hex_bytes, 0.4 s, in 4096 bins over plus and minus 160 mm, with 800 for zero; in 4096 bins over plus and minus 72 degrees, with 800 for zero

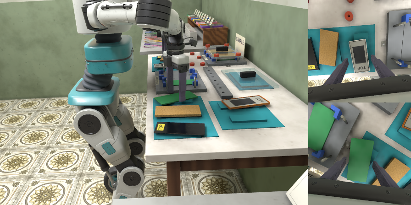R 69 410 1021, 0 100 0, 38 0 -92, 93. L 47 385 1500, 0 100 0, 9 0 -100, 80. Base. Camera 437, -2 40 92, 100 5 0

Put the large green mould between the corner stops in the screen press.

8008038368008008006E88008008008008008005F4800800800
